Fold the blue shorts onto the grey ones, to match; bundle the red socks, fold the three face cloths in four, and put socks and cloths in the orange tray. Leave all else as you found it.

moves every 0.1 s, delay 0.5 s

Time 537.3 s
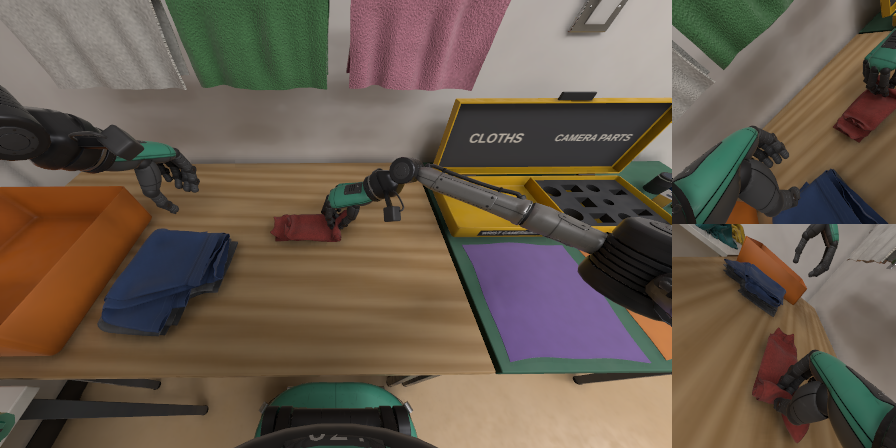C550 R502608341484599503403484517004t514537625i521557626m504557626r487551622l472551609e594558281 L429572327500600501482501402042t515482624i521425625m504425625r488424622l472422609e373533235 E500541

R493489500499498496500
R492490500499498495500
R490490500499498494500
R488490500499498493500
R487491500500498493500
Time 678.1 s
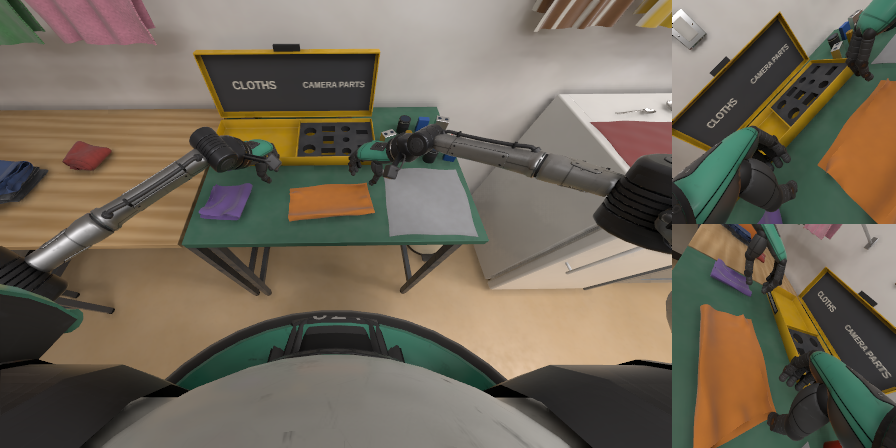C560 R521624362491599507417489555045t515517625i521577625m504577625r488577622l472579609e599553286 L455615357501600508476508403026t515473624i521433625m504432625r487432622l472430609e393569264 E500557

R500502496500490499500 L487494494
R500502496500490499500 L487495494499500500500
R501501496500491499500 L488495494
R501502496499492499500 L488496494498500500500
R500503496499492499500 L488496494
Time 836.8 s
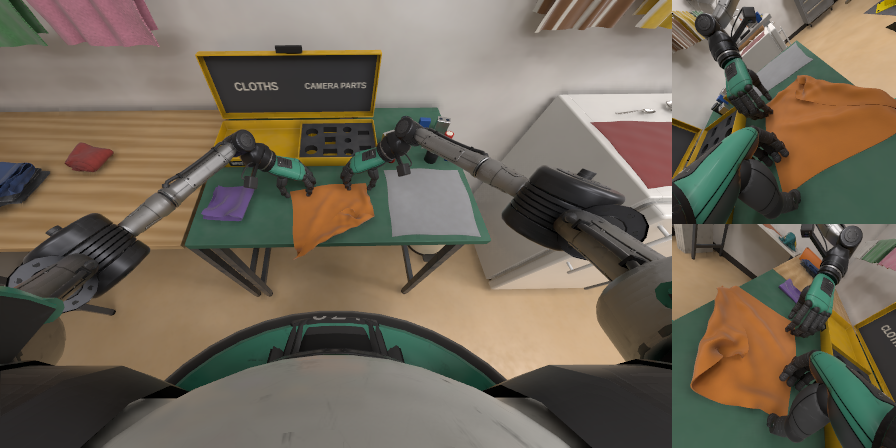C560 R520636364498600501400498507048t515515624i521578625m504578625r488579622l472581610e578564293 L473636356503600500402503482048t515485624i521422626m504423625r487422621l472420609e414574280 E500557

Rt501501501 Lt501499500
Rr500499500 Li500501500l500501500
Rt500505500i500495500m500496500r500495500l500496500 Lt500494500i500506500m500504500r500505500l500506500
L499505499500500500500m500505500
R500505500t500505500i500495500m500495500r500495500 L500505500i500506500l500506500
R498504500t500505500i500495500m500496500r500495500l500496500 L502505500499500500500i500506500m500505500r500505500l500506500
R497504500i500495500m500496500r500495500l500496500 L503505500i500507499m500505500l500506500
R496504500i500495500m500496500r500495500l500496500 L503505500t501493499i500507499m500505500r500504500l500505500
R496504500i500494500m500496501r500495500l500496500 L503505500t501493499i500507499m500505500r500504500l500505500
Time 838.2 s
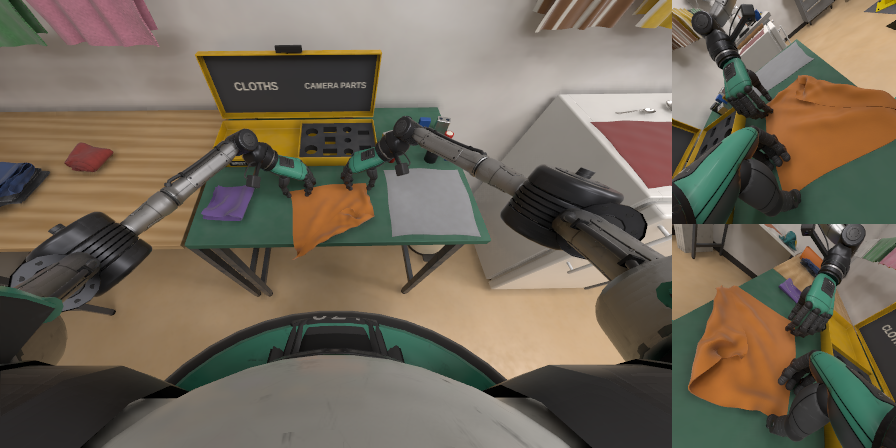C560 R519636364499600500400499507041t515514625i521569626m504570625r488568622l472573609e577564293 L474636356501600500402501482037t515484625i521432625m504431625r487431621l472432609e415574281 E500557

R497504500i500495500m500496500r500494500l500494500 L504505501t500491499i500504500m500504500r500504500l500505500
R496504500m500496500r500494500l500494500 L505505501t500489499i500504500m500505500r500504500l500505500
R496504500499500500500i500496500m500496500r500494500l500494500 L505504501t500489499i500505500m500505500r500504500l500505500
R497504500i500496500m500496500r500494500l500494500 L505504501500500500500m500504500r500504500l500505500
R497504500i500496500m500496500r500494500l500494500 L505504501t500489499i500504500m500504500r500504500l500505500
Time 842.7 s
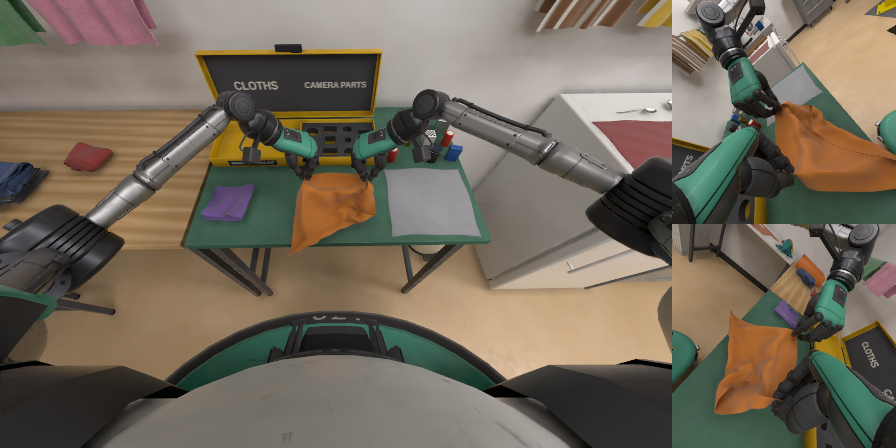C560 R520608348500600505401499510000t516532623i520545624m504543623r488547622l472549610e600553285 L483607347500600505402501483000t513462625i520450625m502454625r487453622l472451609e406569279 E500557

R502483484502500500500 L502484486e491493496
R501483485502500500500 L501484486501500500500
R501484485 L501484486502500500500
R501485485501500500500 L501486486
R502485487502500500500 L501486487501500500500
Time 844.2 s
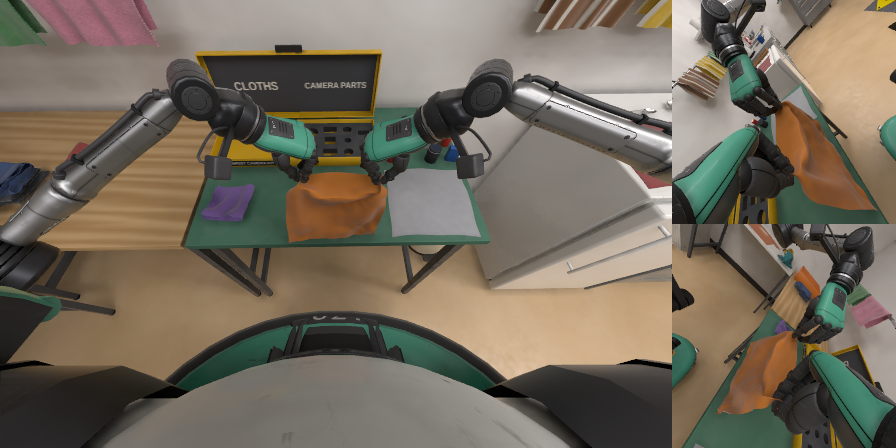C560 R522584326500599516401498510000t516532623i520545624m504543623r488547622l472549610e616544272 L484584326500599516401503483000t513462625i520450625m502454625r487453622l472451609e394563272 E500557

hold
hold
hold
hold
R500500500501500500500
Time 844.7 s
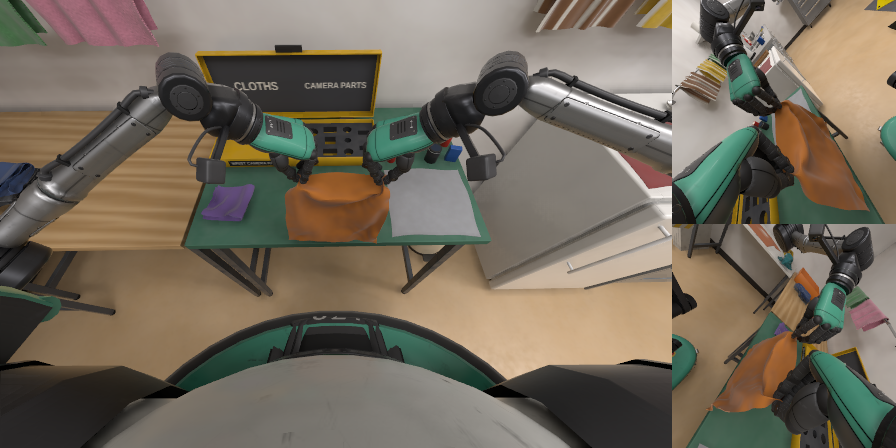C560 R522582323500599517401498510000t516532623i520545624m504543623r488547622l472549610e617543271 L484582323500599517401503484000t513462625i520450625m502454625r487453622l472451609e393562271 E500557

hold
hold
hold
hold
R500499500
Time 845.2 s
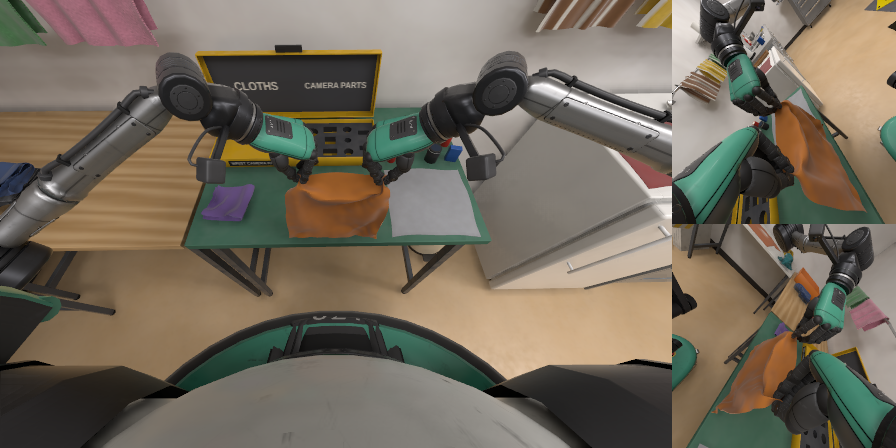C560 R522582324500599517401498510000t516532623i520545624m504543623r488547622l472549610e617543271 L484582323500599517401503484000t513462625i520450625m502454625r487453622l472451609e393562271 E500557

hold
hold
hold
hold
hold
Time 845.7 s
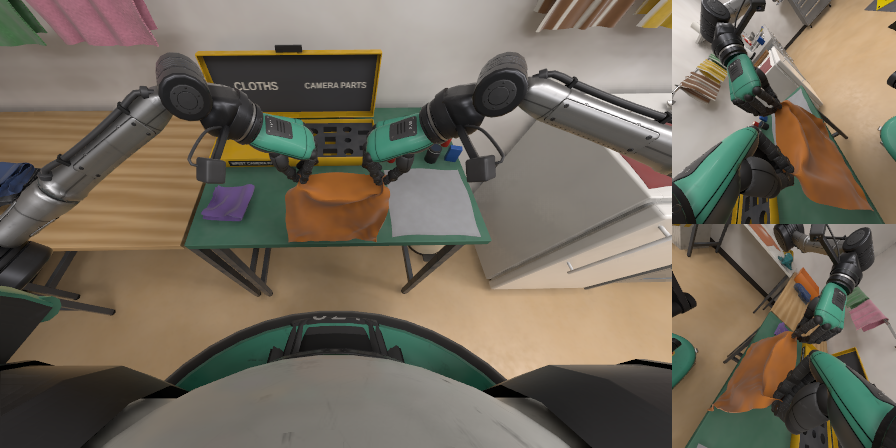C560 R522582324500598517401498510000t516532623i520545624m504543623r488547622l472549610e617543271 L484582323500599517401503484000t513462625i520450625m502454625r487453622l472451609e393562271 E500557

hold
hold
hold
hold
hold
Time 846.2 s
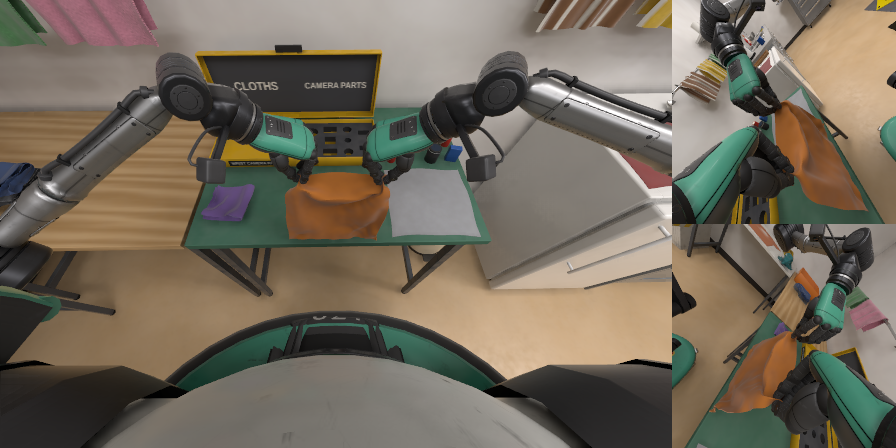C560 R522582324500598517401498510000t516532623i520545624m504543623r488547622l472549610e617543271 L484582323500599517401503484000t513462625i520450625m502454625r487453622l472451609e393562271 E500557

hold
hold
hold
hold
hold
hold
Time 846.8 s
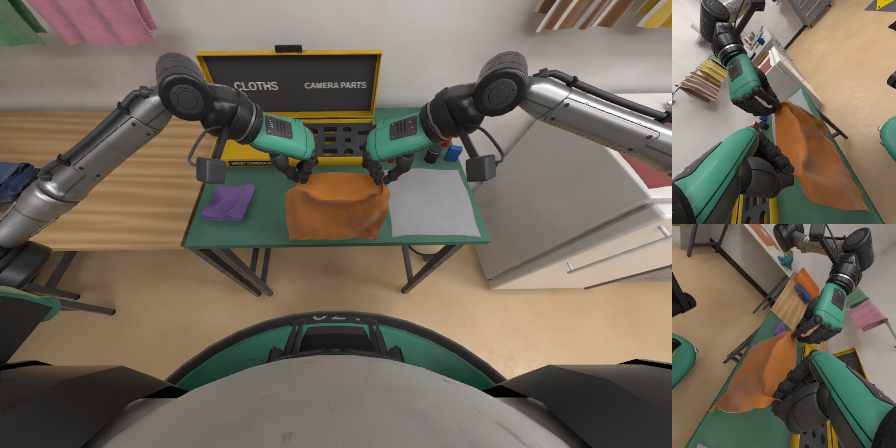C560 R522582324500598517401498510000t516532623i520545624m504543623r488547622l472549610e617543271 L484582323500599517401503484000t513462625i520450625m502454625r487453622l472451609e393562271 E500557

hold
hold
hold
hold
hold
hold
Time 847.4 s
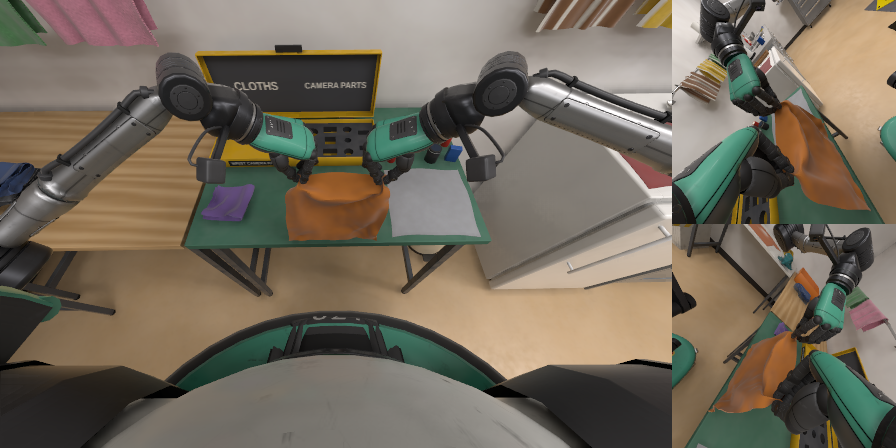C560 R522582324500598517401498510000t516532623i520545624m504543623r488547622l472549610e617543271 L484582323500599517401503484000t513462625i520450625m502454625r487453622l472451609e393562271 E500557

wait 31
R500500494e502496498 L500500495
R500500488e504495495 L500500489500501500500
R500500485 L500500486
R501501486 L500501486501501500500
R501502488 L500502488501501501500
R500503490 L500503490500501501500
R500505493 L501505493
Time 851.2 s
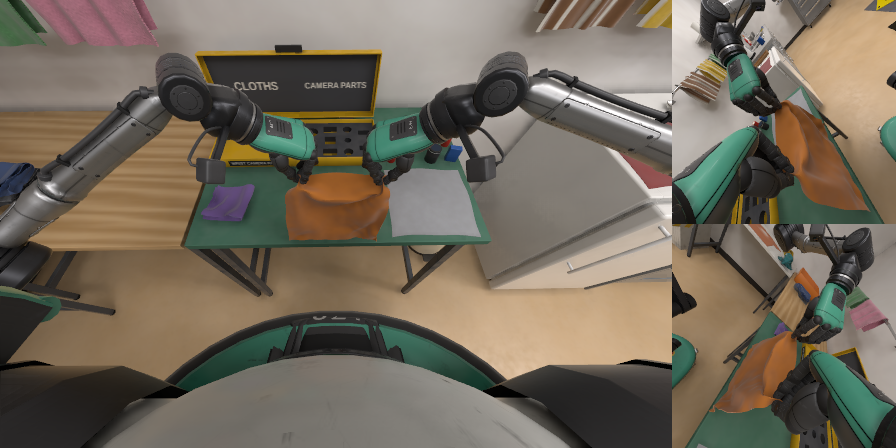C560 R522582322500599517401498510000t516532623i520545624m504543623r488547622l472549610e618541269 L484582322500599517401503484000t513462625i520450625m502454625r487453622l472451609e392562270 E500557

R500508496 L500507496
R500513498 L500511497
R500517498 L500515498
R500518499 L500518498
R501516500 L499518500
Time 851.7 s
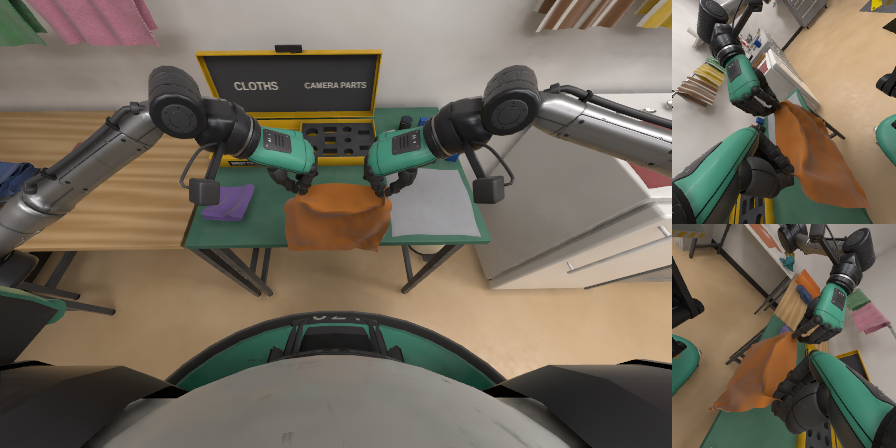C560 R522583316500598518401498510000t516532623i520545624m504543623r488547622l472549610e620541266 L484583316500598518401503486000t513462625i520450625m502454625r487453622l472451609e390562267 E500557

R500515502 L499516502
R500513506 L500513505
R500511511 L500512509499501500500
R500510514499500500500 L500511514
R500510517 L500510518499500500500
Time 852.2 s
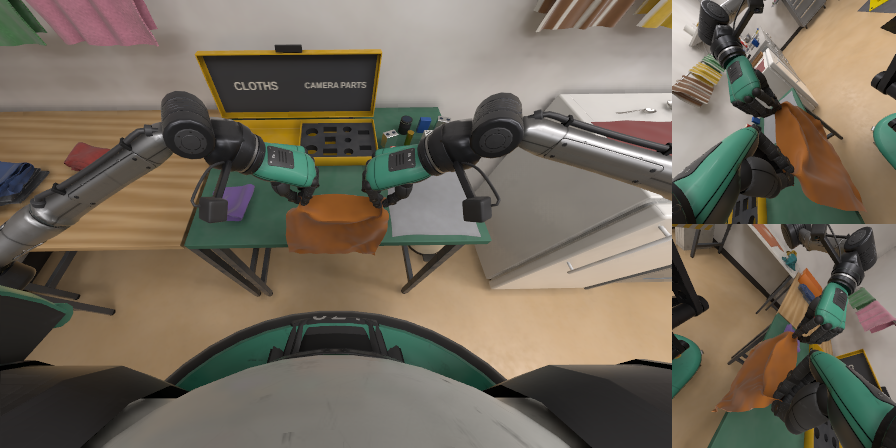C560 R522591315500599517401498510000t516532623i520545624m504543623r488547622l472549610e620544265 L485590315500598517401503486000t513462625i520450625m502454625r487453622l472451609e390564264 E500557

R500510520499500500500 L500510519
R500510520499500500500 L500510520499500500500
R500510519498500500500 L500510520499500500500
R500511518 L499511519499500500500
R500511517 L499512517499500500500
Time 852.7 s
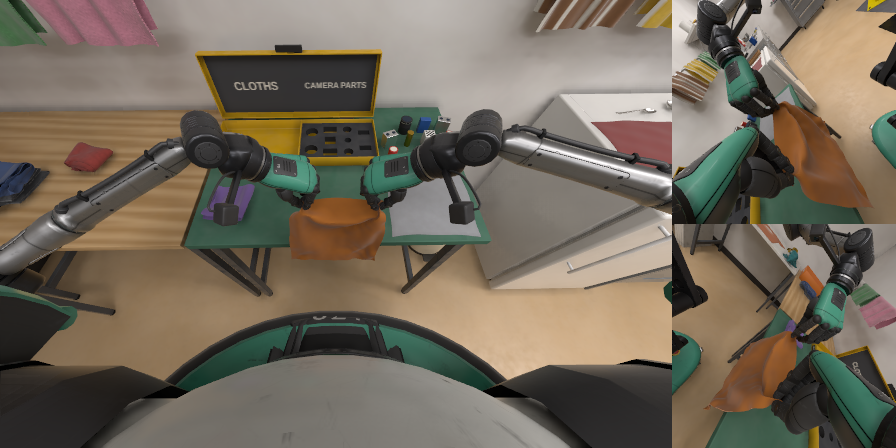C560 R522598320500599516401498510000t516532623i520545624m504543623r488547622l472549610e617547268 L485597319500599516401502486000t513462625i520450625m502454625r487453622l472451609e392566266 E500557

R500512516500500500500e492503509 L500512516
R500513516499500500500 L500512516499499500500
R500512517 L500512516
R500513517 L499513517
R500513517499500500500 L499513517500500500500
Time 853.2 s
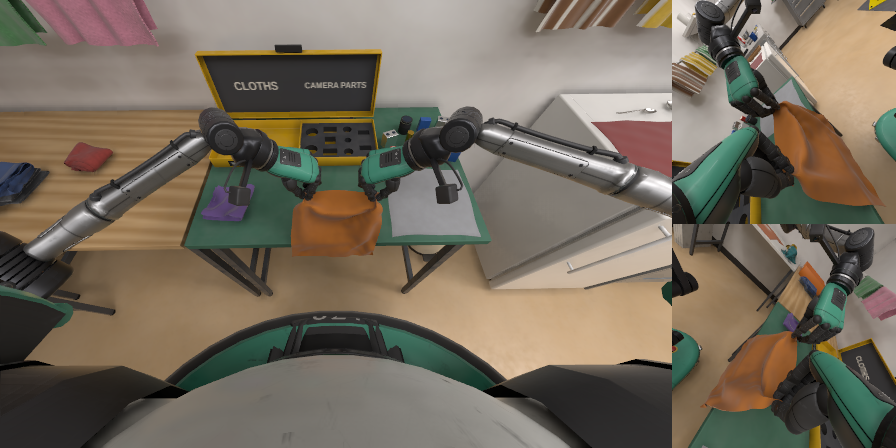C560 R522603330500599514401498510000t516532623i520545624m504543623r488547622l472549610e612550273 L484603330500599514401502486000t513462625i520450625m502454625r487453622l472451609e397569270 E500557

R500513516 L499513516499500500500
R500512516 L500513516
R500512516 L500513516
R500512516 L500512516
R500512516 L500511516500500500500
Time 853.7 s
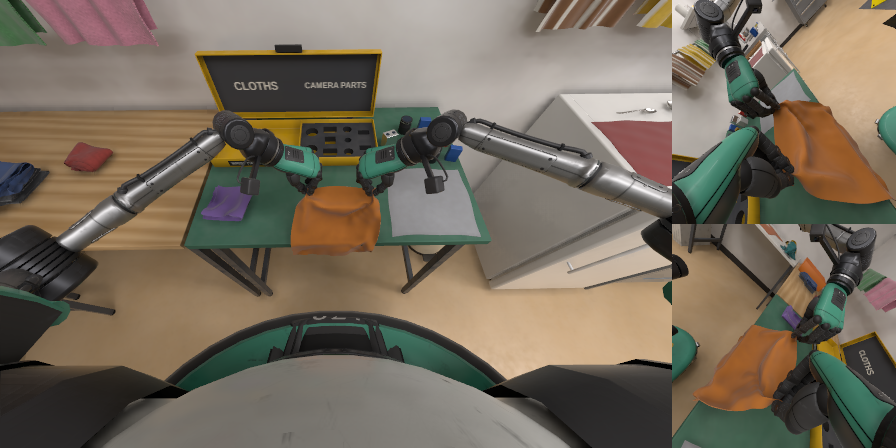C560 R522610339500599512400498510000t516532623i520545624m504543623r488547622l472549610e607553278 L484610339500599512401502486000t513462625i520450625m502454625r487453622l472451609e402571273 E500557

R500511516 L499511516
R500510515 L499511516
R500509515 L500510516
R500509515 L500509515
R500509515 L500509515502500500500
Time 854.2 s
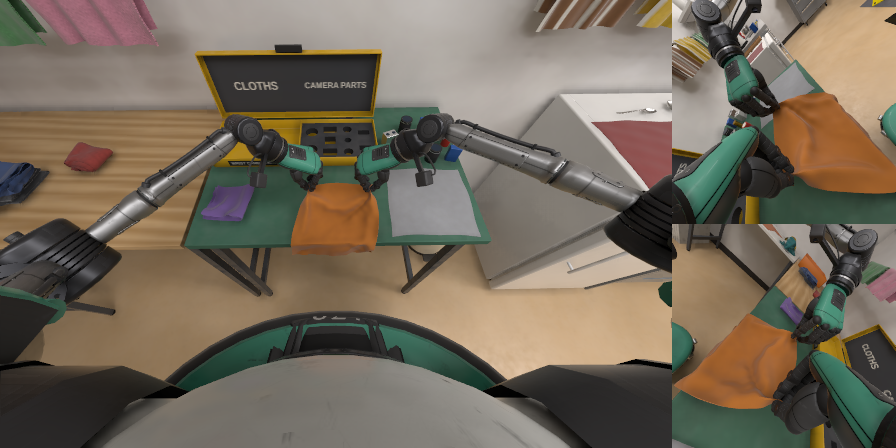C560 R522617348500599511400498510000t516532623i520545624m504543623r488547622l472549610e601557282 L485617347500599511401502486000t513462625i520450625m502454625r487453622l472451609e408572277 E500557

R500509515502501500500 L499509515
R500508514 L499508514502500500500
R500508514502500500500 L500507514
R500507513 L500507513502500501500
R500507513e489499507 L500507513
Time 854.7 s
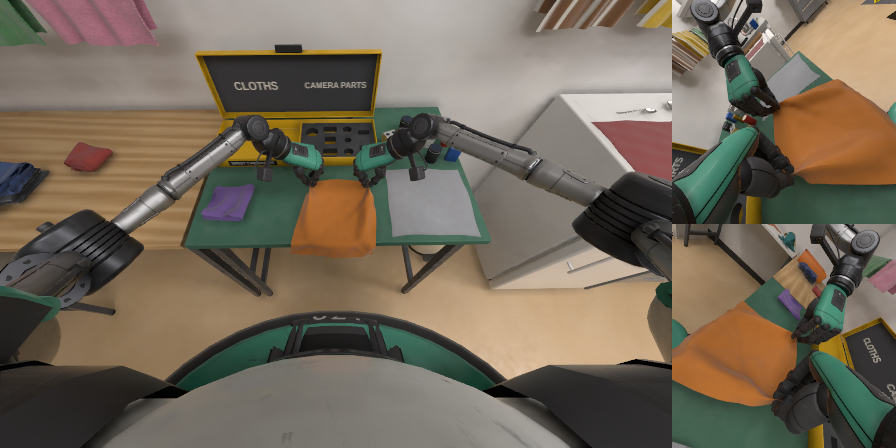C560 R522623356499599511400498510000t516532623i520545624m504543623r488547622l472549610e595560286 L485623356500599510401502486000t513462625i520450625m502454625r487453622l472451609e414573281 E500557

R500507513501500499500 L499508513501499500500
R500507513 L500507512
R500508511501500500500 L499507511
R500507511 L500507511
R500507510 L500506511
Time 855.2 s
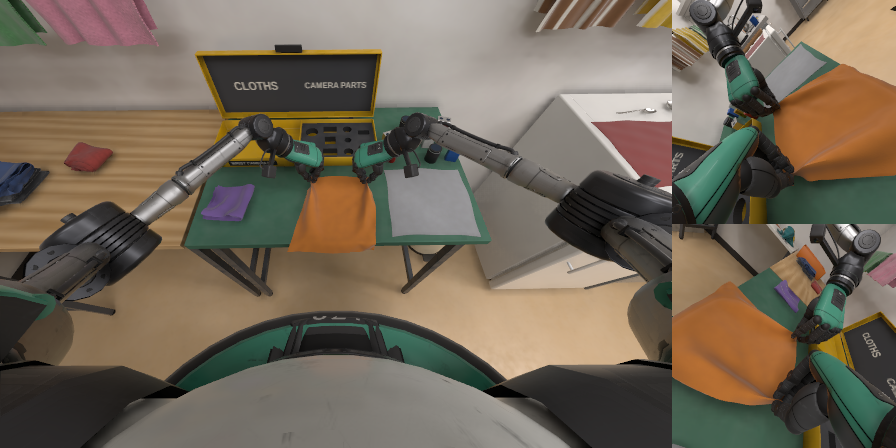C560 R522627363499599513401498510000t516532623i520545624m504543623r488547622l472549610e589561289 L485627363500599513401502486000t513462625i520450625m502454625r487453622l472451609e420573285 E500557

R500506510 L500506510
R500505509 L499506509
R500505508 L499505508
R500503505 L500503505
hold
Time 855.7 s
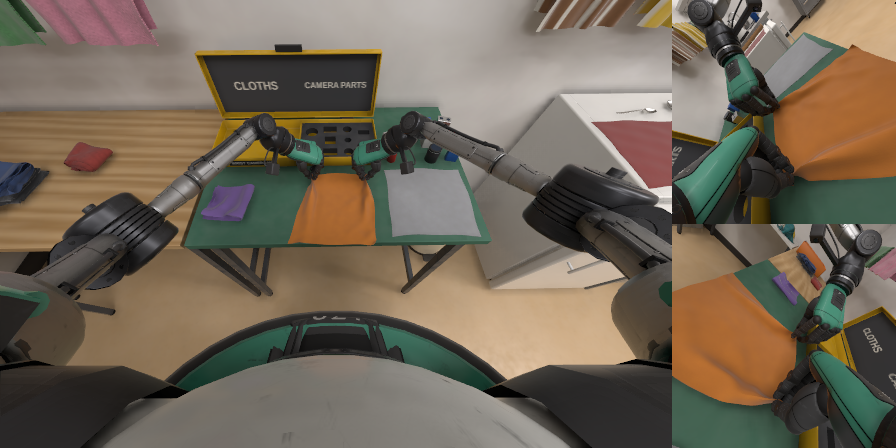C560 R522631370500599514400498510000t516532623i520545624m504543623r488547622l472549610e581562292 L485631370501599513401502486000t513462625i520450625m502454625r487453622l472451609e426572288 E500557

hold
hold
hold
hold
hold
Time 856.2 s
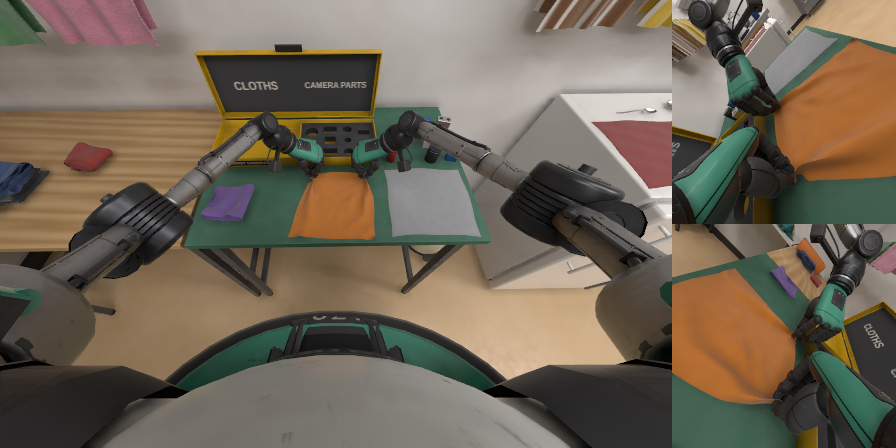C560 R522634374500599514401498510000t516532623i520545624m504543623r488547622l472549610e576562294 L484634373501599513401503486000t513462625i520450625m502454625r487453622l472451609e431570290 E500557

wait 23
R500502500498501499500t502524491i499487494l500501500 L500502500499500501500t505467485i499516492m502507496
R500504499497501498500t501514496i500498499m500506501r499508501l499506501 L500504499498501502500t504480491i500506497m501499499r499492502l498493502
R500504500t499496501i501519503m499524504r499520501l497520502 L500503499498501502500t502505498i501483502m501481501r499479502l497480502
R501502500498500499500t499482501i501530502m498537504r499529500l499528500 L500502500498500501500t501523499i500471500m500469501r498471502l499473501
R501501500499500500500t500478501i500533500m501528501r500522500l502527498 L499501500t501528500i499475500m500471500r500474500l502474499
R502500500t500483501r501511499 L498500500i499476498m502482499r502486498l503484498
R504500500t500493500m501505498r501508499l502508499 L497500500t500509500i499485498m502493499r502493498l502492498
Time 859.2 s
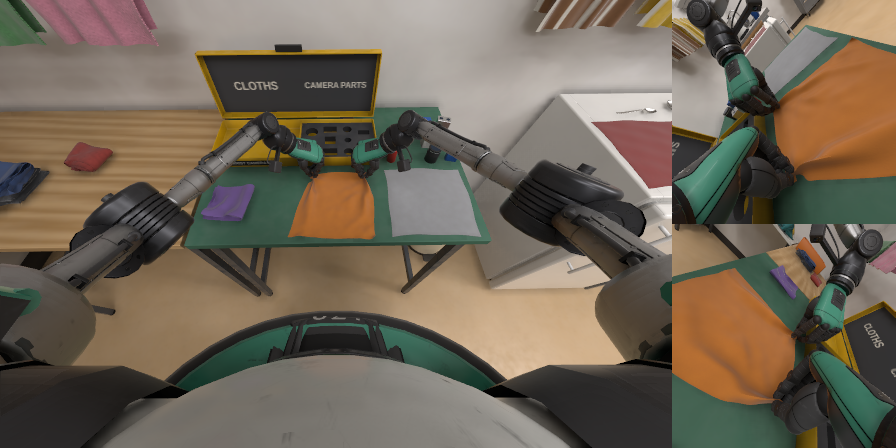C560 R522634373501599512401499511000t516533623i520546624m504543623r488547622l472549610e575562294 L484634374500599513401501486000t514462625i521450625m502453625r487453622l472451609e432570291 E500557

R504500500500500501500 L496500500500500499500
R504500500m500502500 L495500500i501500500
R505500500500500501500i500499500 L495500500i501505501
R504499500 L496499500
R504500499 L496500499
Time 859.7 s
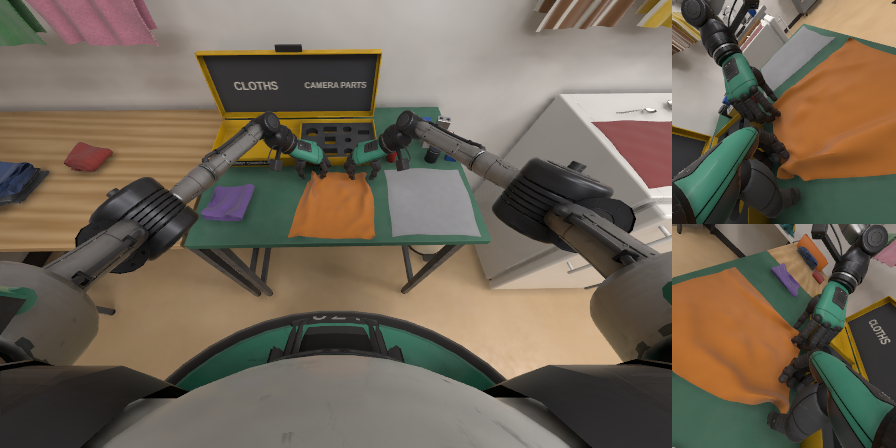C560 R523635373502599511401500511050t515514624i521580625m504578626r487576622l473581609e574562295 L484635373498599510401500486051t515487624i520420625m503420625r487421623l472419610e433569292 E500557

R504500499 L496500499
R504500500 L496500500
R503499500 L497499500i500501500
R503499500 L497499500
R503500500 L497500500
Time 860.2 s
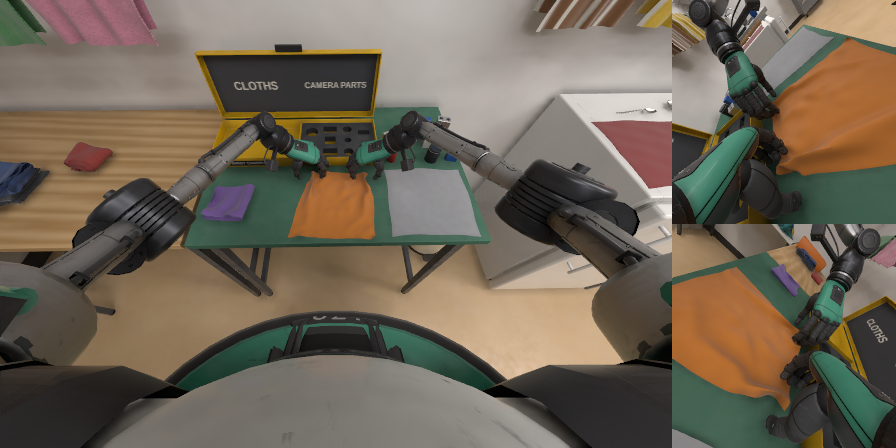C560 R525635373500599511401499511053t515513624i521581625m504580625r487581622l473583609e575563294 L482635373499599510401501486053t515487624i521419625m504419625r488419622l472417609e431569291 E500557

R502500500 L497500500
R502500500 L497499500
R503500500 L497499500
R503500499 L497500500
R503500499
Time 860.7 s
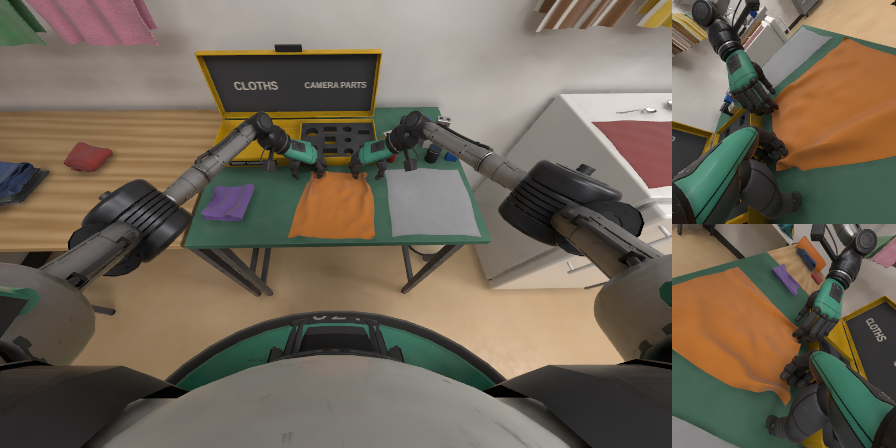C560 R527635373500599511401499511052t515513624i521580625m504580625r487581622l473583609e576562294 L480635373499599510401501486053t515487624i521420625m504419625r488419622l472417609e430570291 E500557

L498500500
hold
R500499500
hold
Rt500503500i500497500m500497500r500497500l500498500 L500499499t500497500i500503500m500502500r500503500l500503500
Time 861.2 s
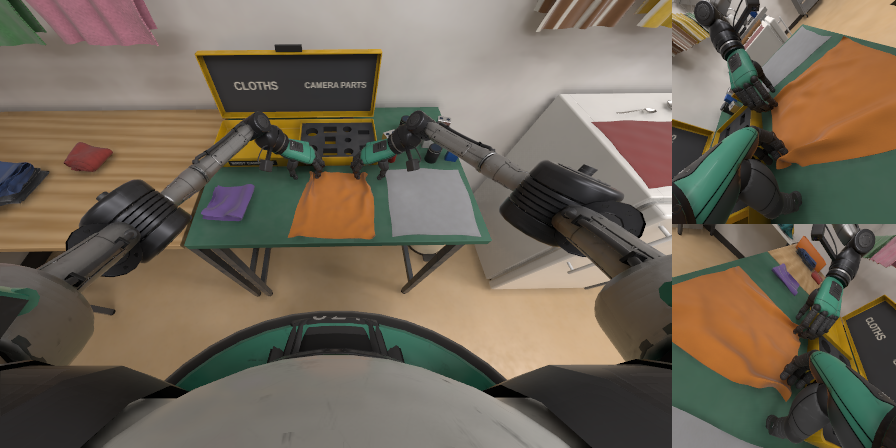C560 R528635373500599511401499511052t515513624i521580625m504580625r487581622l473583609e577563293 L478635373499599510401501486053t515487624i521420625m504419625r488419622l472417609e430570291 E500557

R500499500499500498500t500505500i500498500m500499500r500494500l500494500 L500498499500500502500t500496500i500502500m500501500r500506500l500505500
R501498499498500496500t501514498i500493499m500496499r500494500l500494500 L500498499499500503500t501487499i500506500m500503500l500505500
R501497499498500495500t500503500i500499500m500499500r500499500l500499500 L499497499498499504500t500498500i500501500m499500500r500502500l500502500
R502497500499500496500t500510499i500494500m500496500 L498498499498499504500t501490499i500506500m500504500r500503500l500504500
R503497500499500497500t499494501i500502501m500500501 L497499499499500503500t500505500i500499500m500501500r500498500l500498500
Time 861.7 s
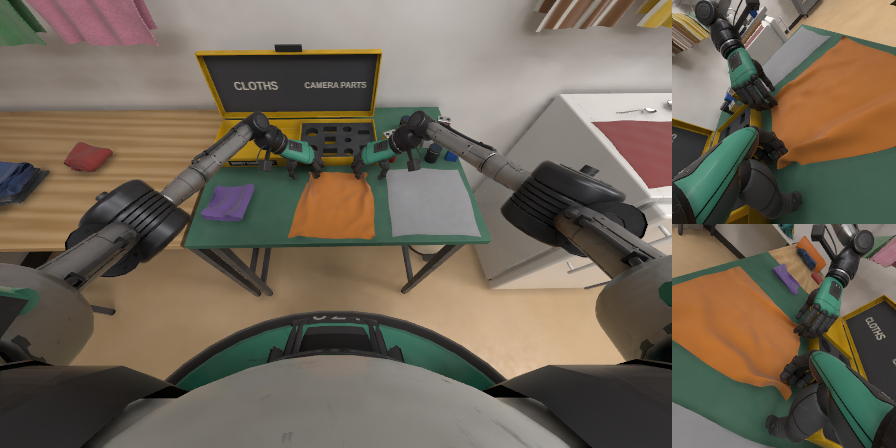C560 R529635373500599511401499511052t515513624i521580625m504580625r487581622l473583609e577563293 L478635373499599510401501486052t515487624i521420625m504419625r488419622l472418609e429570291 E500557

R504499499499500498500m500501500 L496499499499500502500
R505499500500501498500 L495499500500500502500
R505500500 L495499500
R506499500500500499500 L495499500500500501500
R506500500 L494500500
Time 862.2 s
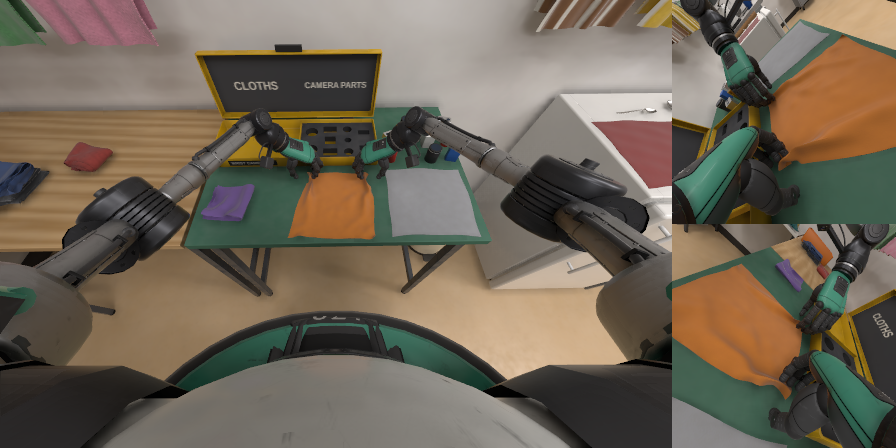C560 R530634373507599508401506511036t515523624i521574625m504576625r487577622l473580610e576561295 L477635373493599508401494485038t516477624i521425625m504423625r488425622l472424609e429568291 E500557

R507500500500500499500m500499500 L494500500
R507500500i501498500 L493500500500500501500i500503500
R507500500 L493500500
R507501500i500495499 L492501500i499507500
R507502500i499494499m500498500 L492502500
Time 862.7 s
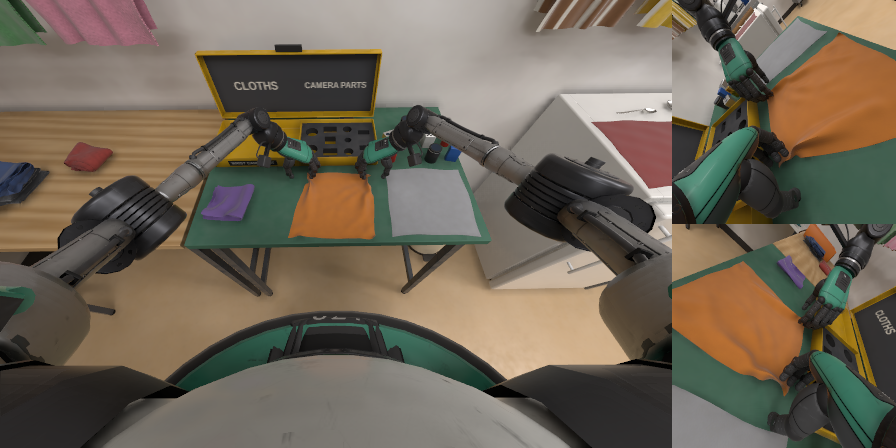C560 R532634373509599508401508511047t515517624i521579626m504578625r487577622l473580610e577560295 L474634373491599508401492485047t515483624i521421625m504422625r488423622l472420609e428568291 E500557

R507502500i499493499 L491502500i499509499
R506500500500500499500i500498500 L494500500
R506499500i500501500m500501500 L495499499i500499500
R506499500i500502501 L495500499
R505499500 L494500500
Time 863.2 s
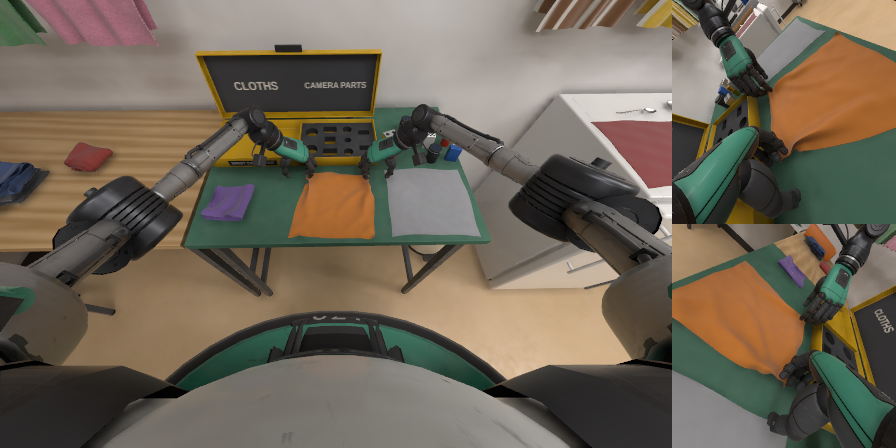C560 R536634373510599508401509511046t515516624i521577625m504577625r487577622l473580610e579560294 L471634373490599508401492485046t515484624i521422626m504422625r488423622l472420609e427568291 E500557

R506500500i500501500 L494500500i501498500
R506500500 L494499500
R505500500 L494500499e496496501
R505499499 L494500499e496496501
R505499499 L494499500e497498500
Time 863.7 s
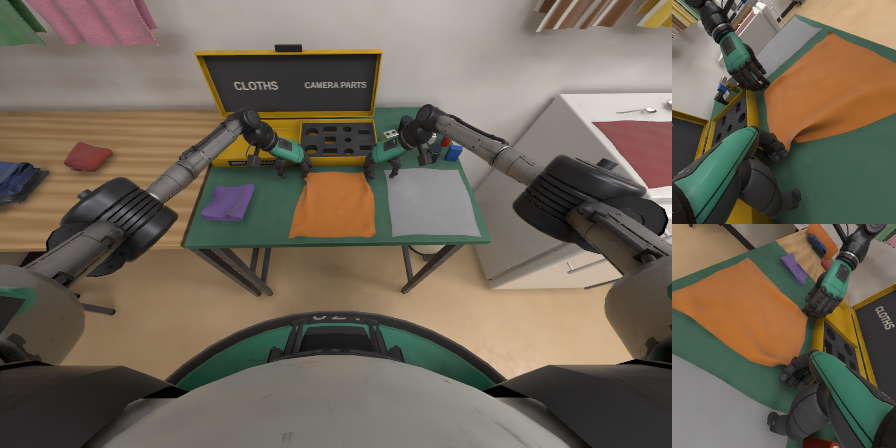C560 R539634373511599508401510511046t515516624i521577626m504577625r487577622l473580610e580560294 L468634373490599508401491485046t515484624i520424625m504422625r488423622l472420609e425568291 E500557

R505500499 L494499500
R505500500 L494499500
R505499500 L494499500
R504498499 L495498499
R503496499 L495497498
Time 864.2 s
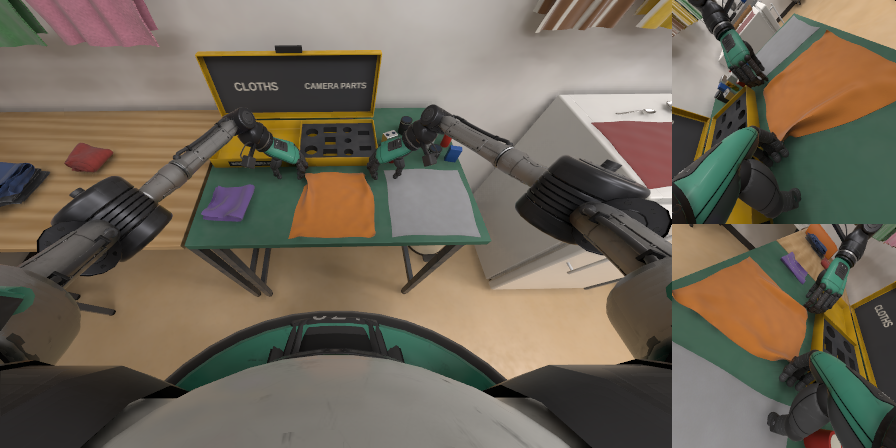C560 R542634373511599508401510511046t515516624i521577625m504577625r487577622l473580610e581560293 L465635373490599508401491486046t515484624i521422625m504422625r488423622l472420609e423567290 E500557

R503496498500500501500 L496496498
R502495498 L497495498
R502495498 L497495498
R502495498 L497495498500500499500
R501495498e507495499 L498495497
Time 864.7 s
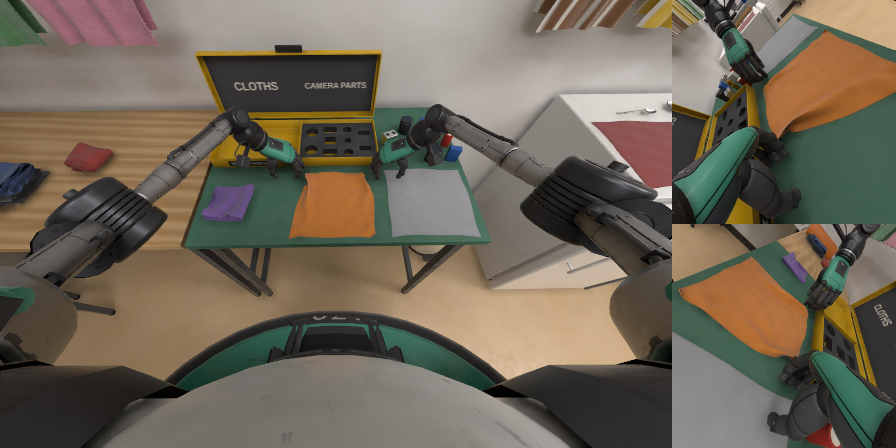C560 R544634373511599508401510511046t515516624i521577625m504577625r487577622l473580610e583560293 L462634373490599508401491485046t515484624i521422625m504422625r488423622l472420609e421567290 E500557

R501495498500500501500 L499494497
R501494498 L498494498
R501494498 L498495499
L499497499
hold
